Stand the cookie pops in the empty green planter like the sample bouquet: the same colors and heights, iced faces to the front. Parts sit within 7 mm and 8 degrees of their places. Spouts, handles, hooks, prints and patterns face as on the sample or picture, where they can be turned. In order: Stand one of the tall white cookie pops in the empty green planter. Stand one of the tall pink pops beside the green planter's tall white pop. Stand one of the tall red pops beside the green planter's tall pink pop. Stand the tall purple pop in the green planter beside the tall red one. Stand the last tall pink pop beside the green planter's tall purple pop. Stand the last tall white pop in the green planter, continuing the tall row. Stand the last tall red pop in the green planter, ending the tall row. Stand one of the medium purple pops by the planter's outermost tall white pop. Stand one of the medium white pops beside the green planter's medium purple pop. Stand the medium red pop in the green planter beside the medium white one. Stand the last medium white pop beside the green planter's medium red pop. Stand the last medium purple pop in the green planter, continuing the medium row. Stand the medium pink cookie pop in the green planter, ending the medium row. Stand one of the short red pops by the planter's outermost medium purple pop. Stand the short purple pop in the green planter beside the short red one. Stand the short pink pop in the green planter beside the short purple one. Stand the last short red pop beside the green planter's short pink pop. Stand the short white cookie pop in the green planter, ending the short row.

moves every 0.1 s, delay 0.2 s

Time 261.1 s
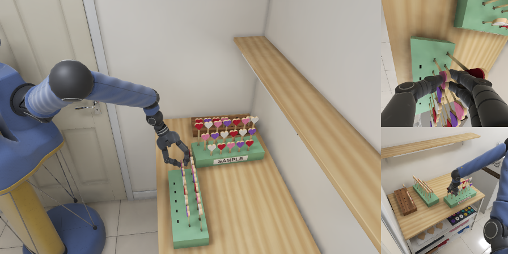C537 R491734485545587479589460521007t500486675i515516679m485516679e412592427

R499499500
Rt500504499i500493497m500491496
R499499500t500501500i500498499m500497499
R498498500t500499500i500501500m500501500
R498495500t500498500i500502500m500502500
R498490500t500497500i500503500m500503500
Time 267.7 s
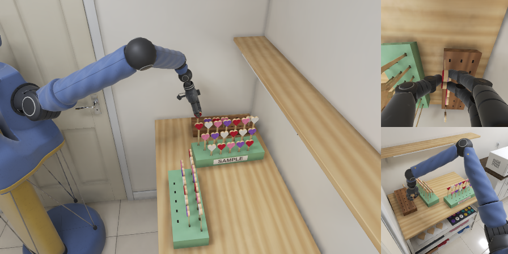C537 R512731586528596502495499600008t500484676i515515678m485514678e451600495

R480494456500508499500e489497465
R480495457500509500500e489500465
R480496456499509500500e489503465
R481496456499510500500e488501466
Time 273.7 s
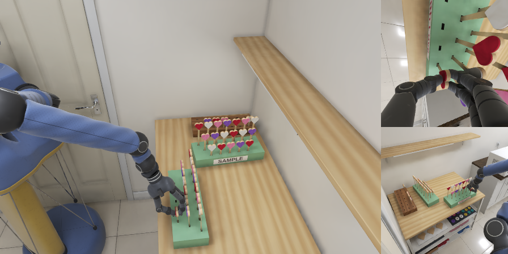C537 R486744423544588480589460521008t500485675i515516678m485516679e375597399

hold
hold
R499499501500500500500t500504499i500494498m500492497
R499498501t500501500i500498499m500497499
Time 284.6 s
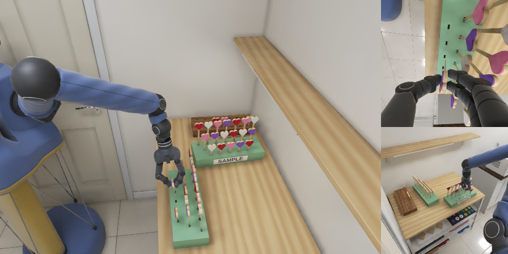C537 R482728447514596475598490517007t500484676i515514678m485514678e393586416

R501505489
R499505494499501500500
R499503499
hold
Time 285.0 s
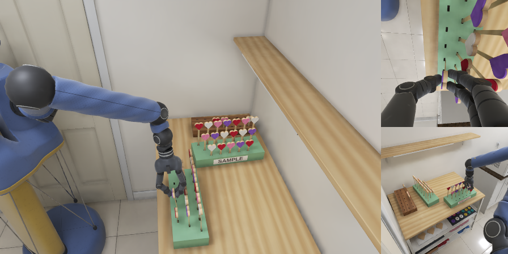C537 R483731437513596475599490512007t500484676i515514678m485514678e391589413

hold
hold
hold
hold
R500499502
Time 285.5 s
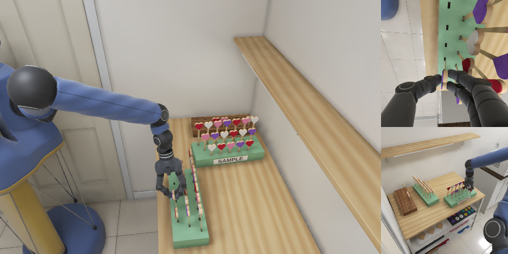C537 R483732436513596474599490512007t500484676i515514678m485514678e392589413

hold
hold
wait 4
R498502501
R498506500
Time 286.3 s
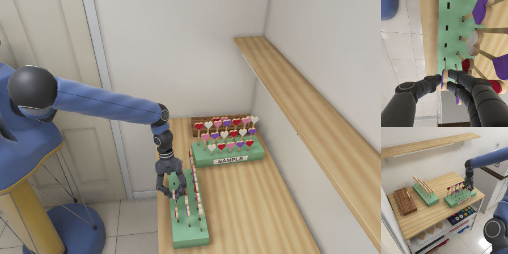C537 R483732437513596474599490512007t500484676i515514678m485514678e392589413

R498508500
R499508500500500499500
R499508501501498494500
R498507502501496488500
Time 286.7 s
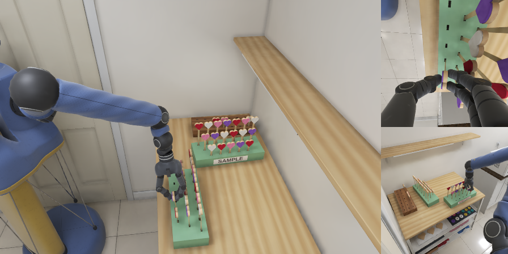C537 R483734436513596474599490512007t500484676i515514678m485514678e393590413

R498507501501495487500
R500508501501495488500
R501510502501496488500
R501512502501496489500t500508497i500492497m500490496
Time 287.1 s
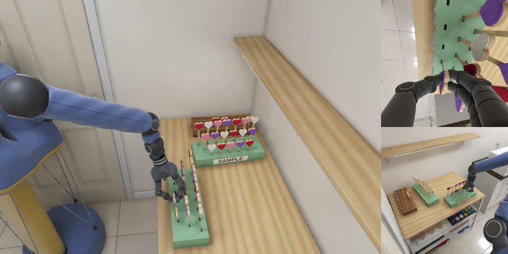C537 R483739437529593476595475517007t500485676i515515678m485514678e388593407

R501512501502497490500
R500511501502498492500
R499506501501499495500t500506498i500490496
R499501501
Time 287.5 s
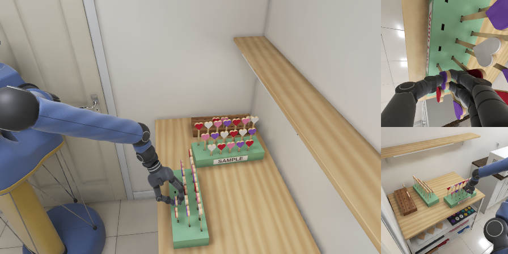C537 R484745437544588479589461521007t500486675i515516679m485516679e382598401

hold
hold
R500498502t500503500i500495498m500494498
R499497501t500499500i500499500m500499500
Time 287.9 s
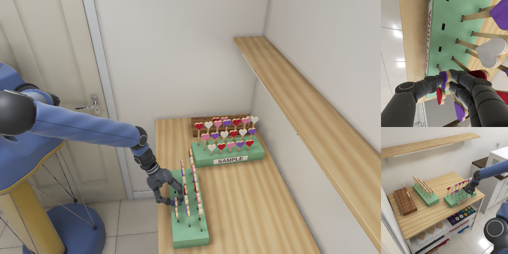C537 R484746437546587480588458522007t500486675i515516679m485516679e380600399

R499495501t500499500i500502500m500501500
R499491501t500498500i500503500m500503500
R499481502t500497499i500504499m500504499
R498473503499499500500t500501499i500499499m500499499
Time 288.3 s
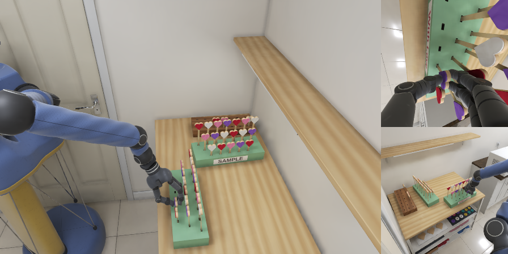C537 R484745437546586480588458522011t500484675i515518679m485518680e380599399

R495469508499498501500t500495500i500504499m500504499
R493468516499497501500t500496501m500503499
R495468528498495501500t500495502i500503500
R499469538498493502500m500501500
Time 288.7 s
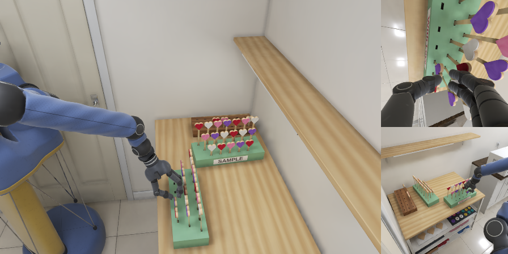C537 R483735438546586480588459523014t500483675i515519679m485519679e375593401

R505474544498492502500t500498501e517493513
R510479547497491502500e526504509
R515484548497489502500i500499500m500499500
R518487548497489502500
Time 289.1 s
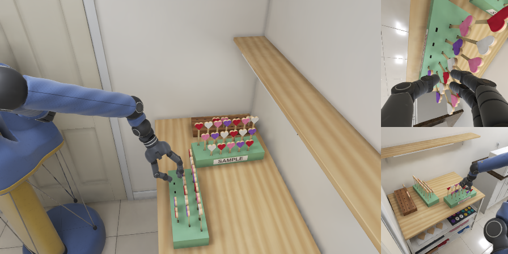C537 R483722453546587482586461533022t500478677i515522678m485522678e376586407

R519489548497488503500
R520490548497487503500
R520491547497486502500
R521492546496485502500
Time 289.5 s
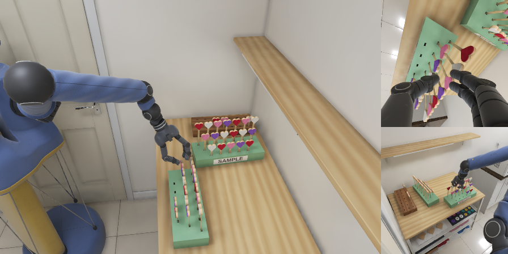C537 R492716477545588486580468551022t500477677i515521678m485522678e390586414

R522492546496484503500
R522493547496484503500
R522494547496484503500e535508525
R522494546496483503500e534508527
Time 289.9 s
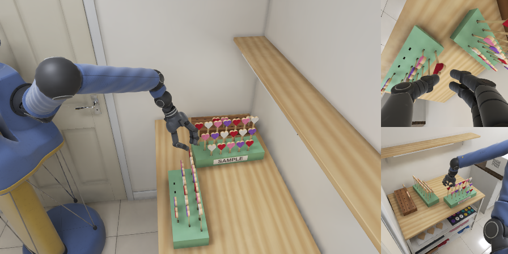C537 R502713498543590491567475570022t500477677i515521678m485522678e406588424

R523494545496483503500e533510527
R523495546497484503500e533511529
R522496546497484503500e532511531
R522496546497485502500e530510533
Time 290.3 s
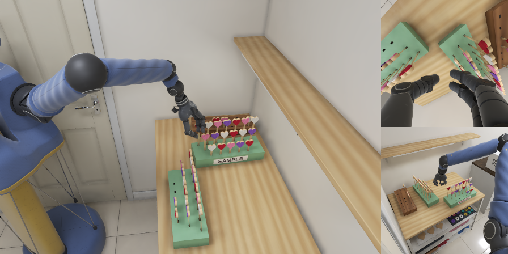C537 R512711519539592495549484586022t500477677i515521678m485522678e420590437

R521497543497486502500
R520497541497487502500
R519499538498489501500
R518500537498490501500e520505536
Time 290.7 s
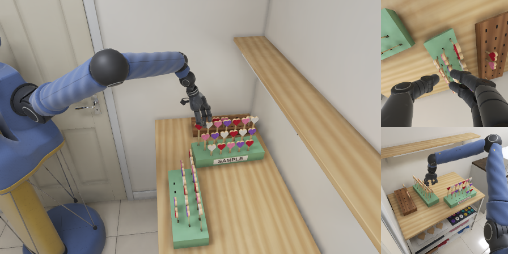C537 R523710539535594498529491595022t500477677i515521678m485522678e433593452

R518501536498491501500e518503538
R518503536499492501500e517504539
R518505535499492501500
R518507534499492501500e519514536
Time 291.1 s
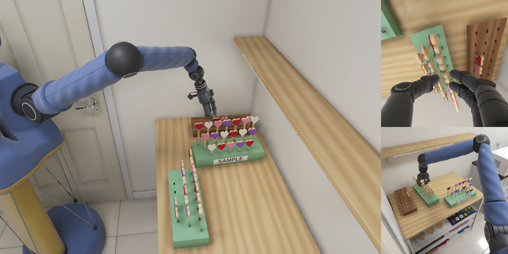C537 R531712556533595499515496599022t500477677i515521678m485522678e442594469

R518510534499493501500e519517536
R519514533499494501500e516514540
R519516533500494500500e514512543
R518518532500495500500
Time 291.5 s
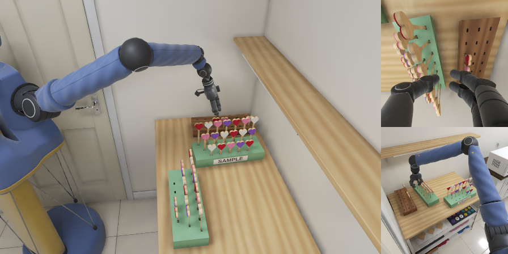C537 R540717571530596500504499600022t500477677i515521678m485522678e448597487

R518520530499495500500
R517523529500495500500
R515522525500496500500
R513520519500497500500
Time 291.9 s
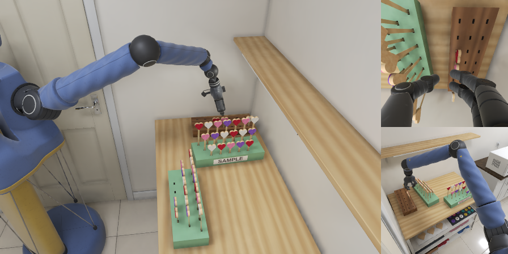C537 R548725584528596500497500600022t500477677i515521678m485522678e453601506

R509516514
R505513510
R503509506
R501505503
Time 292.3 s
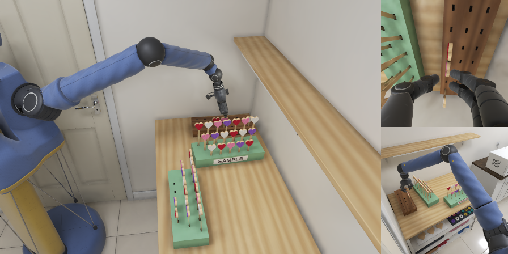C537 R555736594527596501492501600022t500477677i515521678m485522678e457608520

R499501501
hold
hold
R499498499
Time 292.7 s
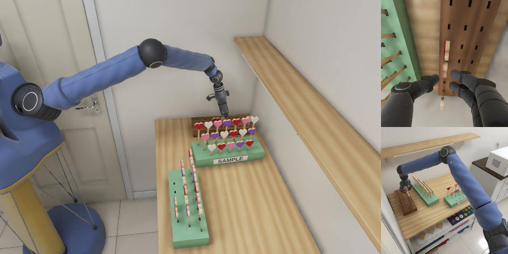C537 R556738595528596501492501600022t500477677i515521678m485522678e457610522

hold
R498498499
R498497498
hold
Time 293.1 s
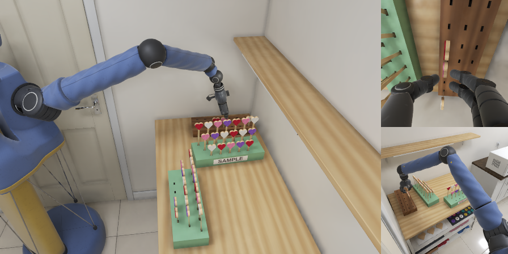C537 R556738595528596502492501600022t500477677i515521678m485522678e457610522

hold
hold
R497504500
R496511501501500499500
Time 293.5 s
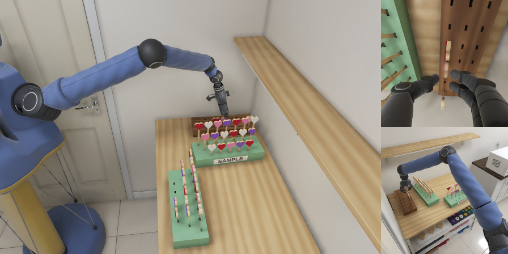C537 R556738595528596502492501600022t500477677i515521678m485522678e457610521

R497516500
R499517499t500504500i500495500m500495500
R498513499t500505500i500494500m500494500
R498506500t500505500i500494500m500494500
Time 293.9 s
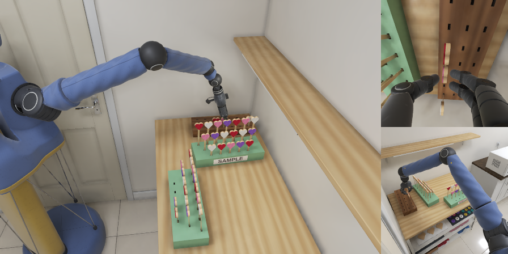C537 R555744595528596502492500600022t500477677i515521678m485521678e459613521

Rt500505500i500494500m500494500
R498498500t500505500i500494500m500494500
Rt500501499i500498499m500498499
Rt500504498i500497498m500497498
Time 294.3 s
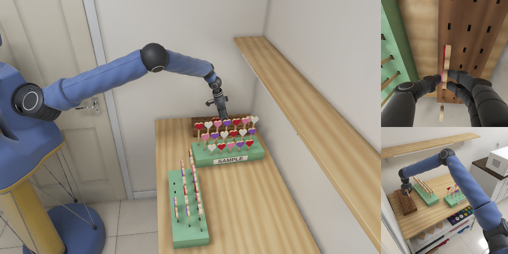C537 R555747595529596502492500600010t500483677i515515679m485515679e459615522

Rt500507496i500495497m500495497
Rt500510496i500493497m500493497
hold
hold
Rt500508497
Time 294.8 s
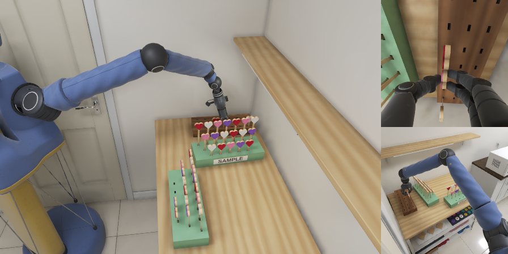C537 R555747595528596502492500600008t500484676i515514678m485514678e459615522

R498497500
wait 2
R498498499
hold
R498496499
R498492500
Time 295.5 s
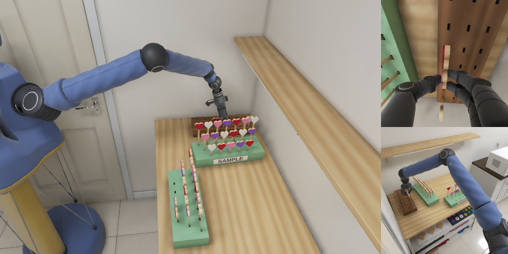C537 R555747596529596502492500600007t500484676i515514678m485514678e459615522

R498487500
R498481499
R498474499
R498469500
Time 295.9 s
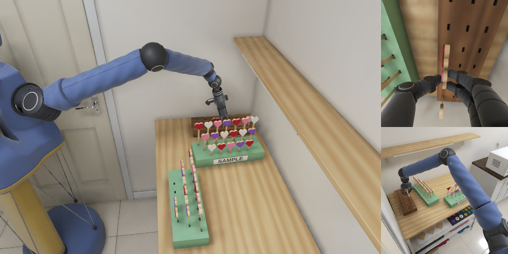C537 R555745596529596502492500600007t500484676i515514678m485514678e459613521

R496469495500501500500
R491475485500503500500
R485480473500504500500
R479480463500506500500
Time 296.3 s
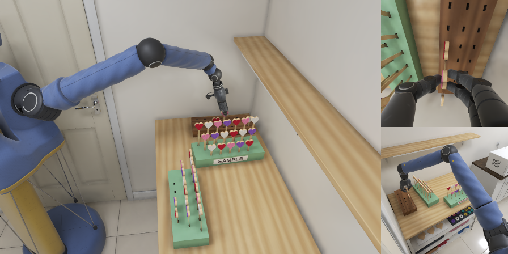C537 R554733595529596502493500600007t500484676i515514678m485514678e457608518

R474480461500507500500e496497457
R470481464500508500500
R467482467500508500500
R461481472499510500500
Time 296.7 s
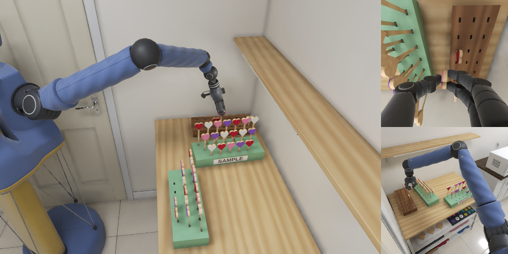C537 R546725581529596501501499600007t500484676i515514678m485514678e454603500

R455480478499512500500
R449481486500513500500
R446484490500514501500
R447487487500515501500e488484491
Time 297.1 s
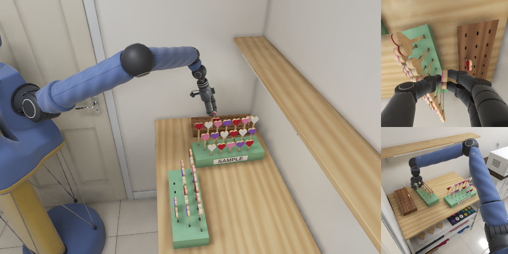C537 R530718569530595497515498599007t500484676i515514678m485514678e449600482

R449491481500516501500e481472495
R455495470500517500500e480475489
R462498461500518500500e485490477
R469501454501518501500e483489476
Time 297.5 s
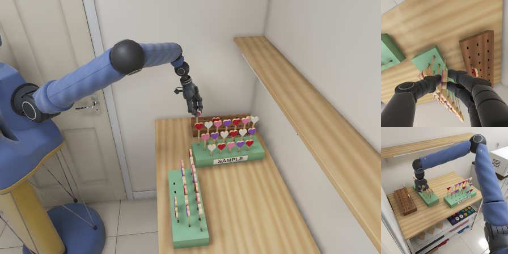C537 R508713562529595492537496593007t500484676i515514678m485514678e442592474

R475503450501519501500e479485478
R478503449500519500500e482492475
R480503450500519500500e485501470
R483504448500519500500e485502469
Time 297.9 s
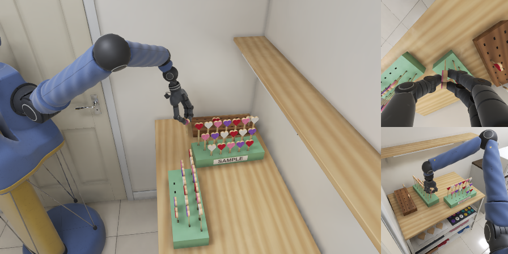C537 R495713546528595487557494582007t500484676i515514678m485514678e433585463

R485505447500518500500e484502469
R487505447500517500500e483502470
R488505447500517500500e481501472
R489505447500516500500e479499474
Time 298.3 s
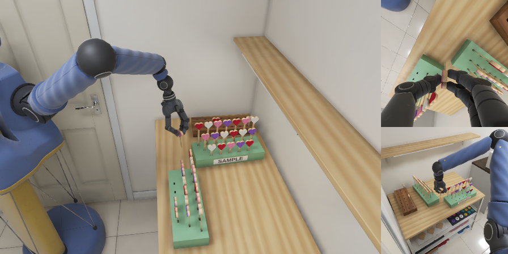C537 R488715523524595481578493563007t500484676i515514678m485514678e424585449

R490505447500515500500e479499475
R491505447500513499500e478499476
R492506447500512499500e478499477
R494506446500511500500
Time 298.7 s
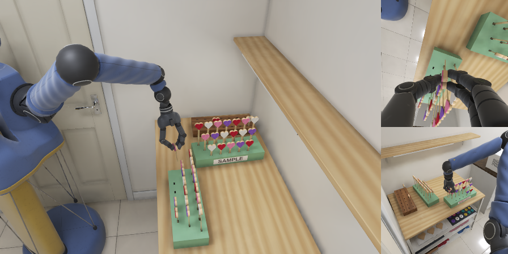C537 R482719496518596477592492539007t500484676i515514678m485514678e414584436

R496506448500510500500
R498506450500509499500
R499507454500507499500
R501508461500505500500e491514481
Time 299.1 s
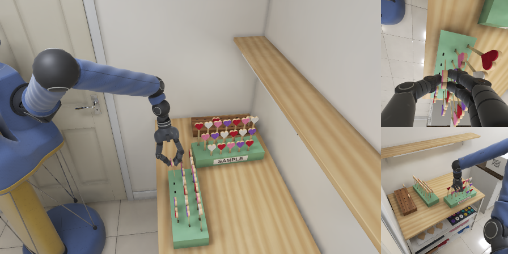C537 R480723473515596475597491523007t500484676i515514678m485514678e403583426

R502509468500504500500e497516484
R502510477499504500500e502511491
R501510485e506508497
R500509493499501499500e506507498
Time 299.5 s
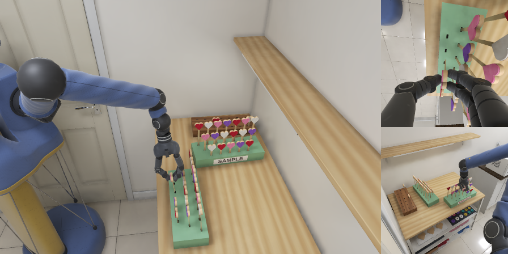C537 R481727455513596475599490514007t500484676i515514678m485514678e396587418

R500505498500501499500
R500501500
hold
R499499501
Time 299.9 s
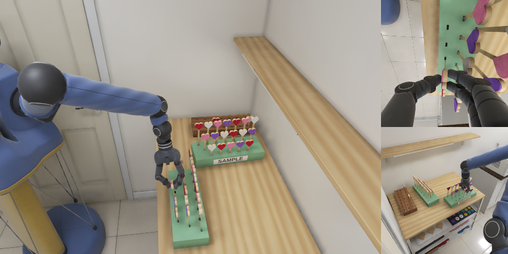C537 R481731450513596474599490511007t500484676i515514678m485514678e397589417

hold
hold
hold
R499499501
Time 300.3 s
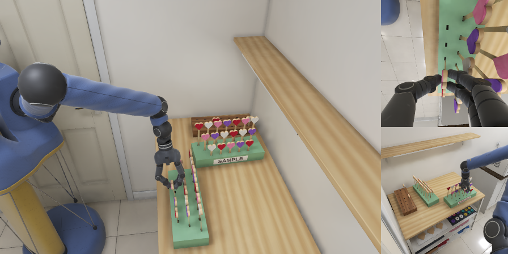C537 R482731450513596474599490511007t500484676i515514678m485514678e397589417

R500499501
R500499501
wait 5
R499503500
R499507500
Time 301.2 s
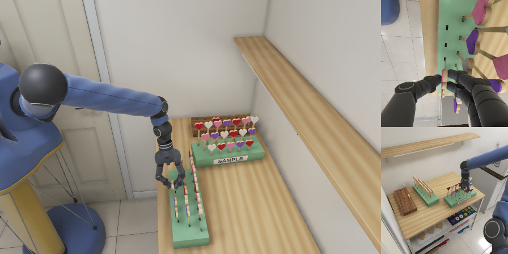C537 R482732450513596474599490511007t500484676i515514678m485514678e398589417

R499508500
R498508500500500499500
R498508501500498494500
R498507501501496489500
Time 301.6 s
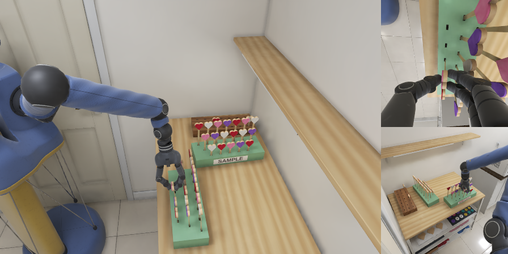C537 R482734450513596474599490511007t500484676i515514678m485514678e399590417

R498507500501495487500
R499508501501495488500
R500510501501495489500
R500511501502496489500
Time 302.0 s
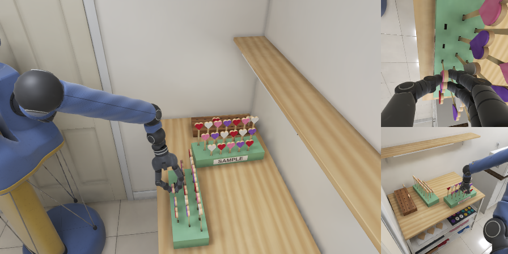C537 R482738450527593475596477516007t500484676i515514678m485514678e395592412

R500512501502497490500
R499511501501498492500
R499506501t500505498i500491496m500490496
R499501501500499498500
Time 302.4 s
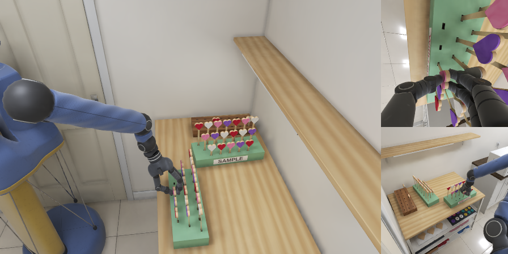C537 R483743450540589478591464521007t500485675i515515678m485515679e390596406

hold
hold
R499499501500500500500t500504499i500493497m500492497
R499498501t500501500i500498499m500497499
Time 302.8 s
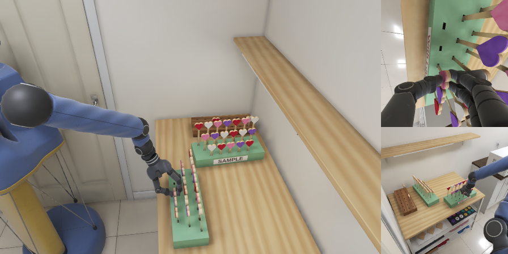C537 R483746450546587480588459522008t500485675i515515679m485516679e389598405

R499495501t500499500i500501500m500501500
R499490501t500498500i500502500m500502500
R499481501t500497500i500503500m500503500
R498474503t500500499i500499500m500500499
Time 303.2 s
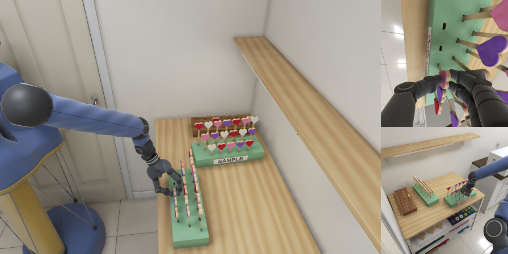C537 R483745450545587480589459522010t500484675i515516679m485516679e389598405

R495474510500499500500t500497500i500503500m500504500
R493478519499497501500t500497501i500504500m500504500
R492482532498496501500t500496501i500504499m500504499
R492484545498494501500t500497501m500501499
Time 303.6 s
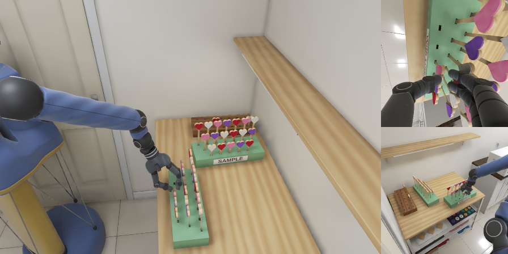C537 R482736452546587480588459523013t500482674i515518679m485519679e384592406

R495487551498493502500
R498489552498492502500t500498501
R502492553498491502500
R505494553498490502500
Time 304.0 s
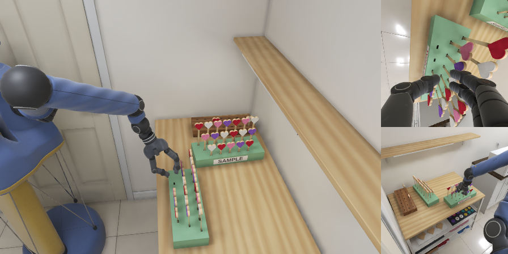C537 R479729469545587481587461532021t500478676i515521678m485522678e391588413

R507496552497489502500
R508497552497488502500
R509498553497486503500
R511498552497485503500
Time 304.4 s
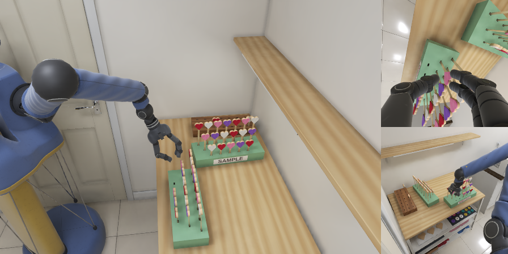C537 R481726492545588485582466546022t500477676i515522678m485522678e406589424

R511498551496485503500
R511499551496484503500
R512499551497483503500
R512499551497483503500
